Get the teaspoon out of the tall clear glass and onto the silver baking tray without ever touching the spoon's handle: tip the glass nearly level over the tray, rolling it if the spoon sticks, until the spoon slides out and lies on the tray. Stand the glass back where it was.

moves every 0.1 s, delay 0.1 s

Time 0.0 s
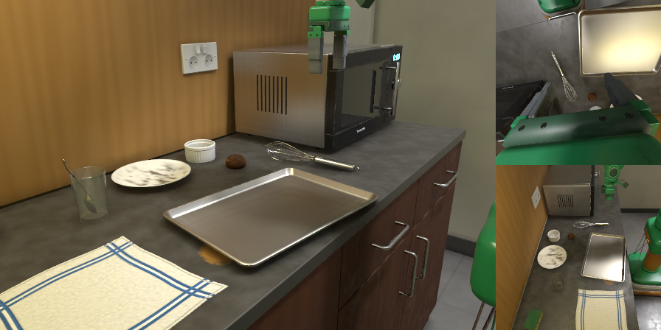C519 R542523479500600500436500423094e597426449

hold
R495500499499502500500
R486500497496505500500
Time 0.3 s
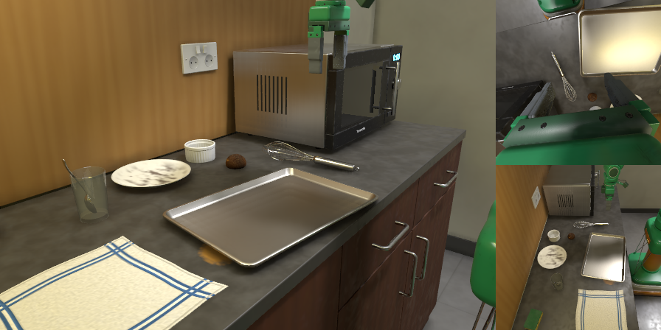C519 R541523479500600499435500424094e596426449

R475501494493508500500
R466502492490511501500
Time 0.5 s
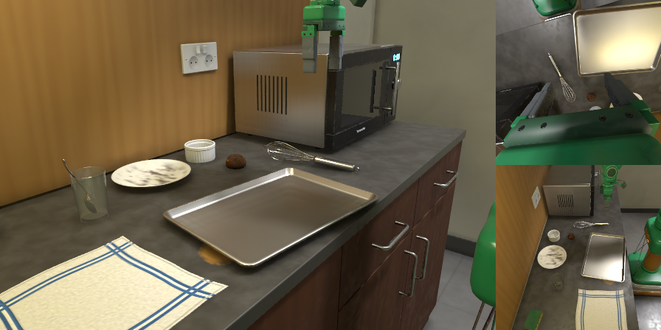C519 R536524478500600494431496428094e591428452

R462501491489512501500
R460503490488513501500
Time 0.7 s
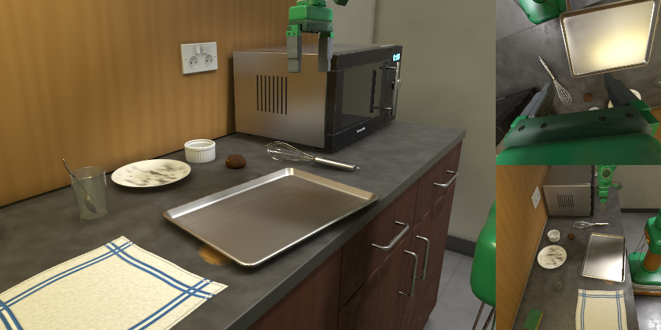C519 R528524475499599486424490435094e585430456

R458503491488514502500
R459505491488514501500
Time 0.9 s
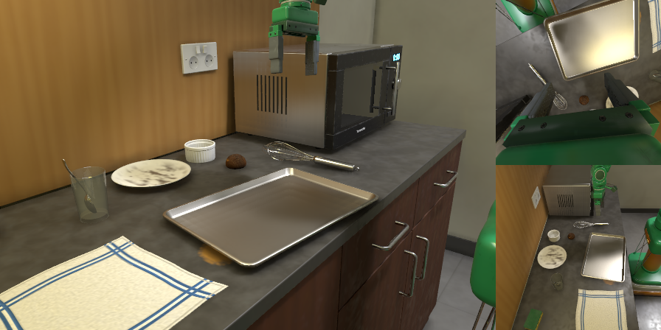C519 R518525473496597478418484445094e579433461

R459506490488514501500
R459506490488514502500
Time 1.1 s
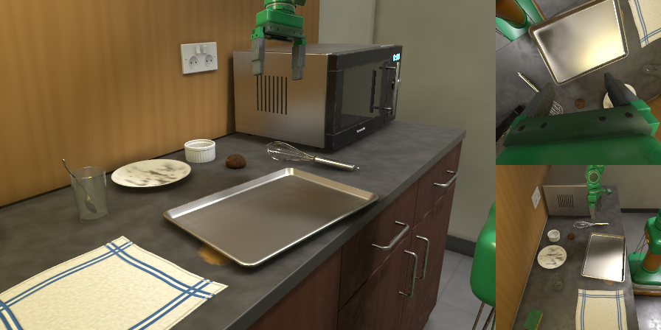C519 R509526471494595469413480456094e572437465

R460508491488514502500
R460507492488515502500
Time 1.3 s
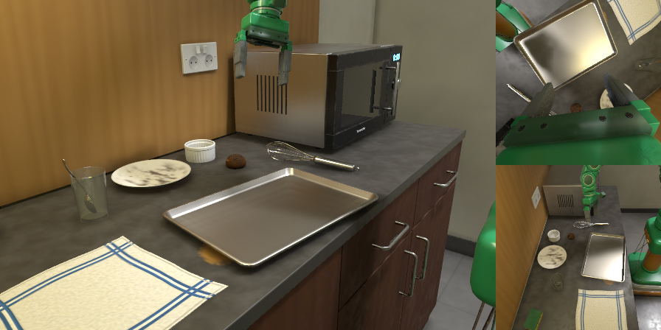C519 R501528469490592462409476467094e567442469

R460509492488515502500
R461511491488514501500
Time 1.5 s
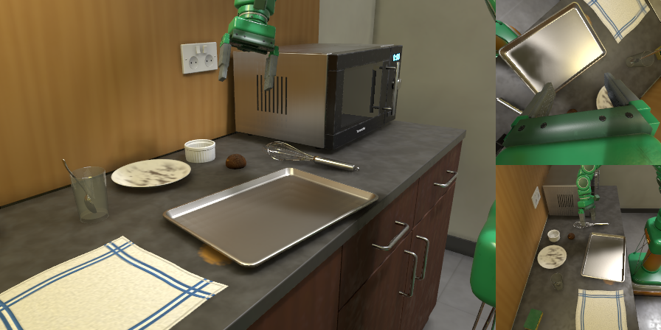C519 R492530467485588455406473480094e562446473

R462510491488514501500
R462511492488515502500
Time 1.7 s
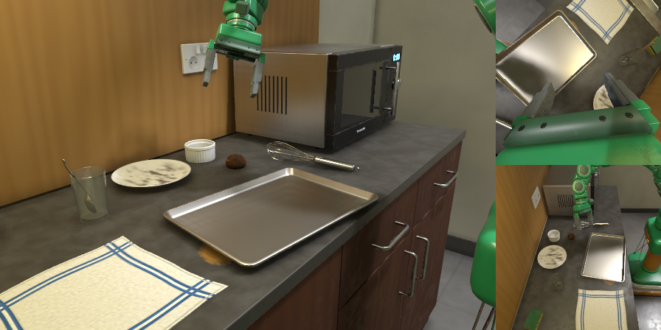C519 R484533465480584449404472492094e557452476

R463512491488515502500
R465513492488514502500
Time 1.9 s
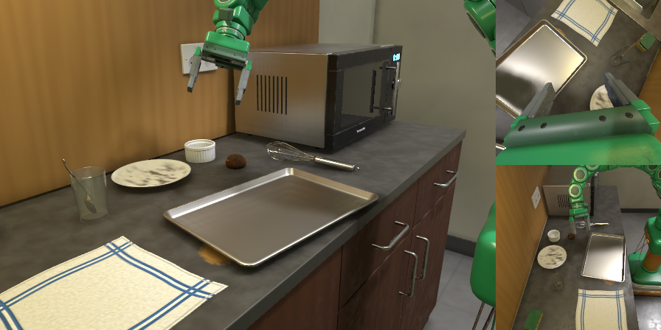C519 R475535463474579445404472505094e554457478

R465515492488514502500
R467516492488515502500
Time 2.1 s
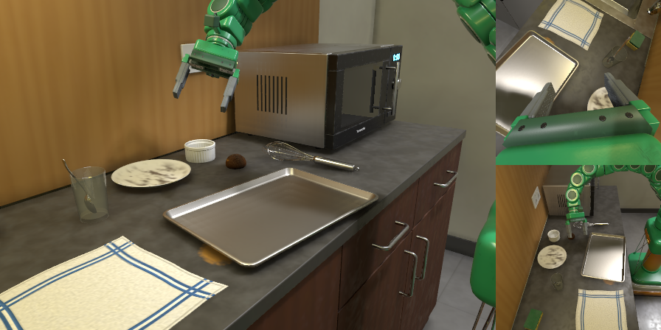C519 R468539461467573441406472518094e550462480

R469516492488515501500
R469516493488515501500
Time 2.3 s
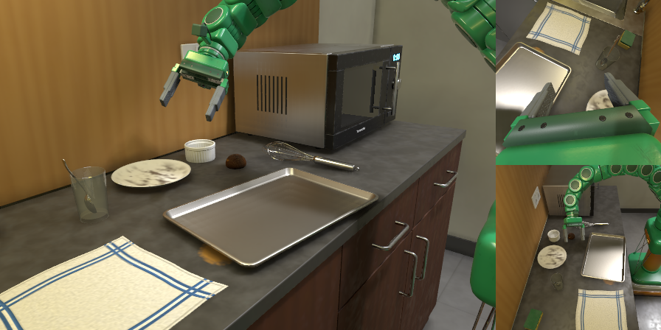C519 R461543459460568438408474531094e547468481

R470518493488515502500
R472519494488515502500
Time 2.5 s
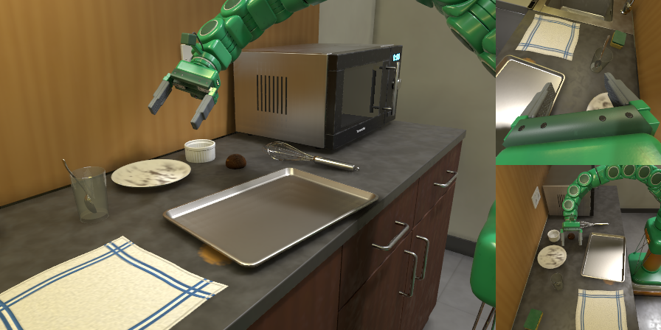C519 R454547457453562437413477543094e545474482

R474520494488515501500
R475520494488515501500
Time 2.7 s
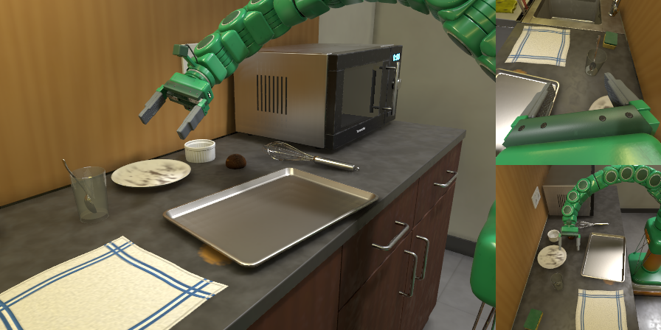C519 R448551456446556437418481554094e543480482

R478521493488515501500
R479522493488515502500
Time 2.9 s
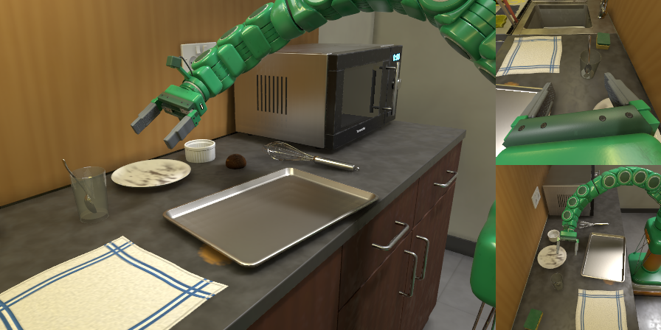C519 R443556455439550439425486564094e541486482

R482522493488514501500
R485522495489514501500
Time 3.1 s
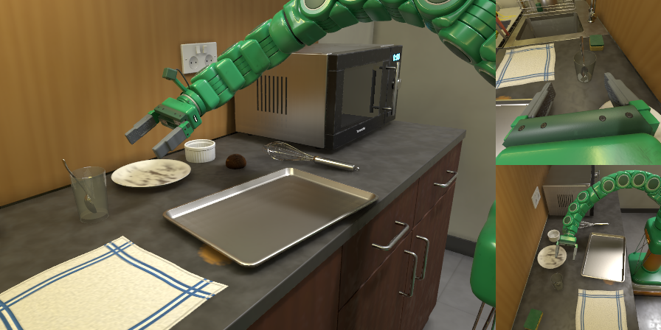C519 R439561453432544441432492573094e540492481

R489519496491511501500
R492514497493508500500
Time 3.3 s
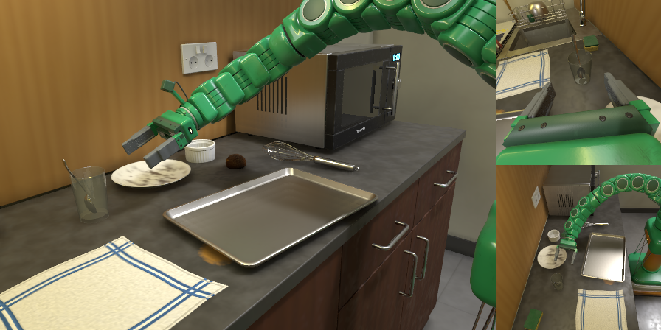C519 R437565452427539444438497579094e540498480

R495508499496506500500
hold
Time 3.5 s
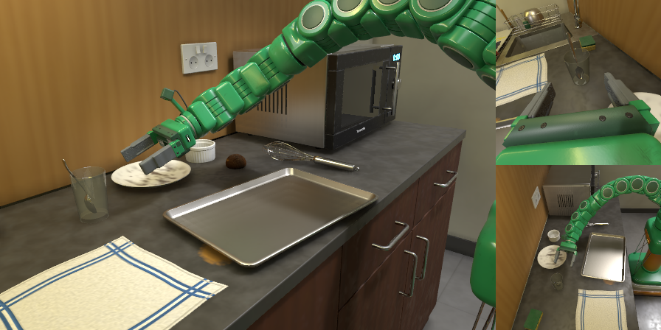C519 R435568452425538446442500581094e540500479

hold
hold
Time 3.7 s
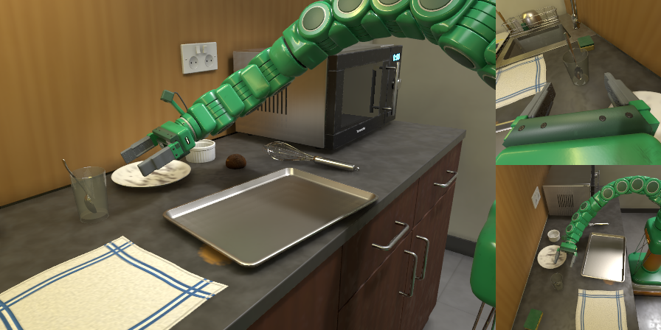C519 R435568452424537447443500582094e540500479

R500501499
R495504496
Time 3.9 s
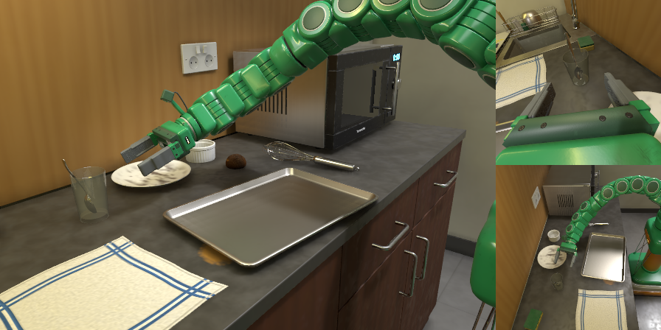C519 R435568452424537447442500582094e540501479

R488509492
R480513486
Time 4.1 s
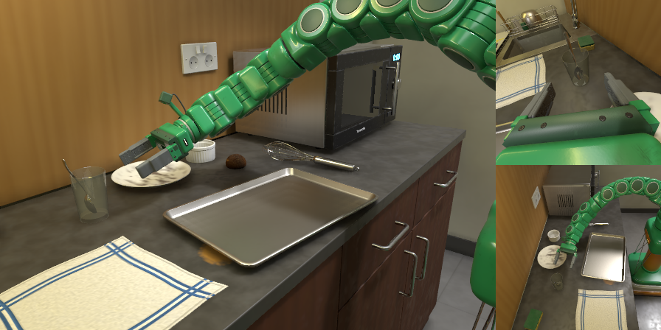C519 R433570450424537446442500582094e537503477

R474516482
R471519479
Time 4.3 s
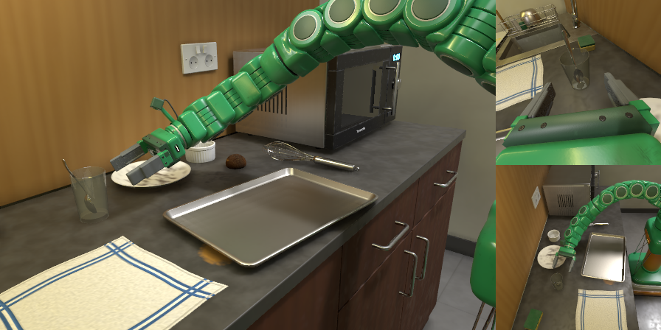C519 R427573446425537446442500581094e532506472

R469518480
R472514481
